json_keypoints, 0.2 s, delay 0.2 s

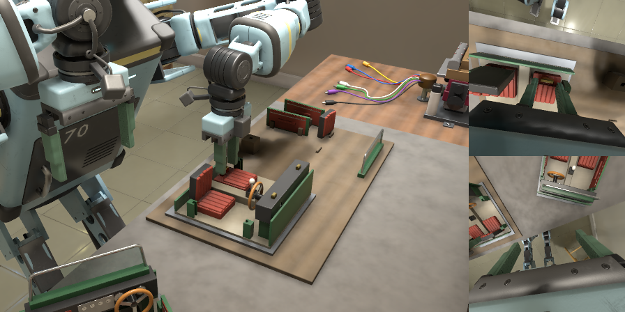R 389 -188 237, 0 0 -100, 0 -100 0, 110. L 370 138 63, 0 0 -100, -12 99 0, 35. Base. Camera 925 -559 609, -52 68 -51, 78 62 2
{"right": {"points": [389.4, -187.9, 357.4, 389.4, -122.9, 237.4, 389.3, -252.9, 237.4]}, "left": {"points": [369.9, 138.0, 182.9, 367.2, 165.5, 62.9, 373.6, 110.8, 62.9]}, "base": [0.0, 0.0, 0.000]}

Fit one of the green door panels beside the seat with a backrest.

{"right": {"points": [389.3, -187.9, 357.3, 389.3, -122.9, 237.3, 389.2, -252.9, 237.3]}, "left": {"points": [363.0, 207.1, 209.5, 361.4, 227.1, 89.5, 365.7, 187.2, 89.5]}}
